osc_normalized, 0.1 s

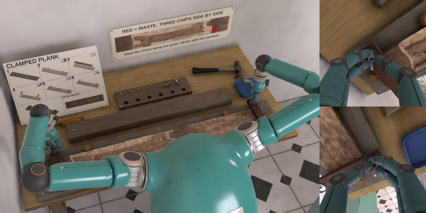R 375 -423 65, 1 -1 -100, 91 -42 1, 4, tips 0 -11 145, 12 9 146, -12 11 147. L 376 506 65, -1 1 -100, -61 -79 0, 4, tips 0 11 145, 12 -10 146, -12 -9 146. Base. Camera -580 344 1376, 61 -20 -77, -30 -95 0

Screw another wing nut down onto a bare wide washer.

[0.007, 0.002, 0.001, 0.000, 0.000, 0.000, 1.00, 0.000, -0.038, 0.019, 0.000, 0.019, 0.007, 0.000, 0.038, 0.019, 0.000, 0.000, 0.000, 0.000, 0.000, 0.000, 1.00, 0.000, 0.031, 0.013, 0.000, -0.031, 0.012, 0.000, -0.031, 0.006, 0.000, 0.000, 0.000]
